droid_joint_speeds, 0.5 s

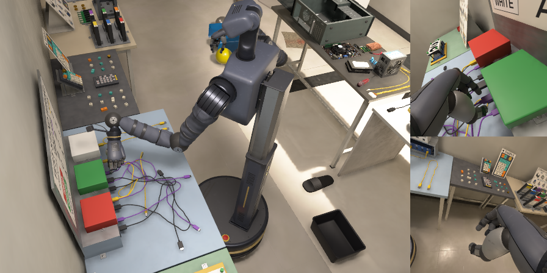R joints -16 50 40 121 84 -90 -12, 368 -397 294, -9 18 -98, 90 43 0, 16, tips 15 25 125, 15 69 126, 7 43 74, -10 40 66, -22 39 60. L joints 22 3 23 92 -53 -113 102, 425 495 147, 11 23 -97, 78 -62 -6, 14, tips 14 -27 124, 15 -68 126, 6 -45 70, -10 -41 63, -22 -40 57. Torso joints 821. Base. Camera -359 1142 1423, 30 -60 -74, -87 -49 5

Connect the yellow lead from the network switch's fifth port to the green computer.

[0.01, 0.00, -0.01, 0.00, 0.00, 0.00, 0.01, 0.84, 0.000, 0.000, 0.000, 0.000, 0.000, 0.000, 0.000, 0.000, 0.000, 0.000, 0.000, 0.000, 0.000, 0.000, 0.000, -0.49, 0.05, -0.20, 0.82, 0.37, 0.15, -0.75, 0.86, 0.000, 0.000, 0.000, 0.000, 0.000, 0.000, 0.000, 0.001, 0.003, 0.000, 0.000, 0.005, 0.000, 0.000, 0.002, 0.001, 0.000, 0.000, 0.002]
